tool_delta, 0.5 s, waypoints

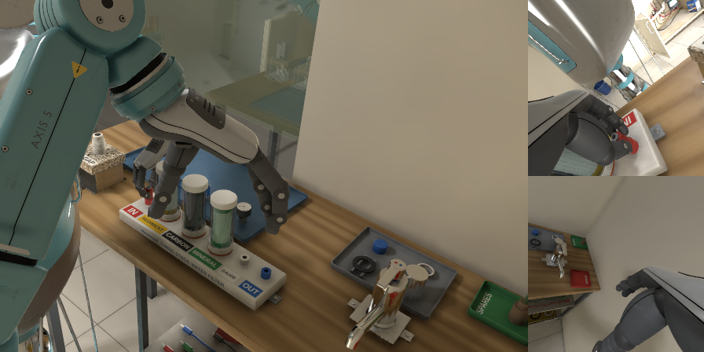R -20 305 404, 0 100 0, 100 0 2, 96, tips 15 -12 123, 21 106 124, 4 106 125. L -214 703 999, -1 100 -7, 47 7 88, 9, tips 18 -33 124, 25 -56 125, 6 -59 126. Base. Camera 771, 5 53 84, 99 -10 0

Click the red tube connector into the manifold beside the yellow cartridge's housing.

R500500500 L500497457500500500513t499508499i500490500m500492499 B500500500
